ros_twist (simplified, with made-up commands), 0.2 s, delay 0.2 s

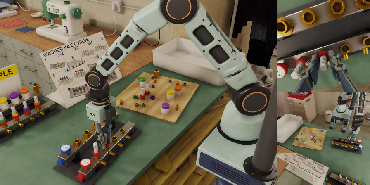R 441 245 82, -1 0 -100, 10 -100 0, 24. Base. Camera -152 758 765, 54 -66 -52, -78 -63 -1

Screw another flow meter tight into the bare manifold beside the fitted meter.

twist: {linear: {x: 0.000, y: 0.000, z: 0.000}, angular: {x: -0.04, y: -0.01, z: -2.24}}
gripper: {position: 0.000}
cmd_vel: {linear: {x: 0.000, y: 0.000}, angular: {z: 0.00}}
